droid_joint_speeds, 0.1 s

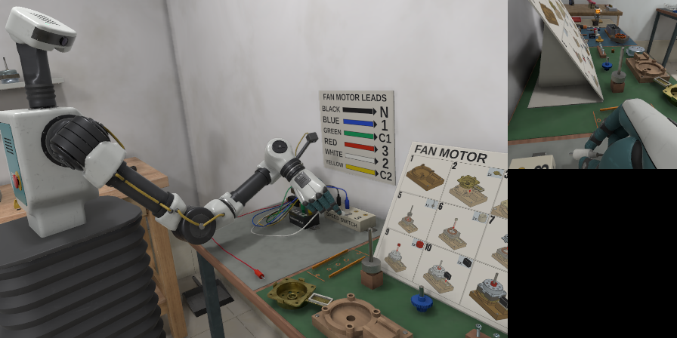R joints 36 13 78 -40 -100 119, 538 -481 79, 46 -36 -82, -58 -81 3, 1, tips 15 36 124, 16 58 126, 7 45 63, -10 43 56, -22 41 51. Torso joints 314. Base. Camera -238 -1082 480, 62 74 -26, 74 -66 -12

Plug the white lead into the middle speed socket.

[-0.54, -0.03, 0.55, -0.13, -0.28, 0.40, 1.00, 0.000, 0.000, 0.000, 0.000, 0.000, 0.000, 0.000, 0.000, 0.000, 0.000, 0.000, 0.000, 0.000, 0.000, 0.000, 0.000, 0.000, 0.000, 0.00]
